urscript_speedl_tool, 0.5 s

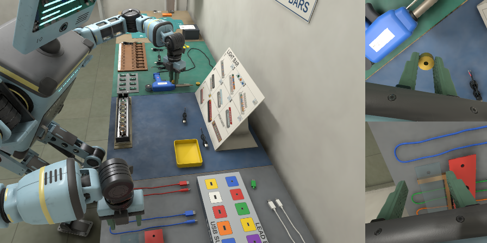R -131 679 332, 0 100 0, 99 0 17, 61. L -16 679 1088, 0 100 0, 75 0 -66, 23. Base. Camera 770, 3 66 75, 100 -4 0

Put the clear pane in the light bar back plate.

speedl(in_tool([-0.148, 0.002, 0.009, 0.00, 0.00, 0.00]), a=5) # right
rq_move(115) # right
speedl(in_tool([0.000, 0.000, 0.000, 0.00, 0.00, 0.00]), a=5) # left
rq_move(216) # left
set_base([0.000, 0.000, 0.000])
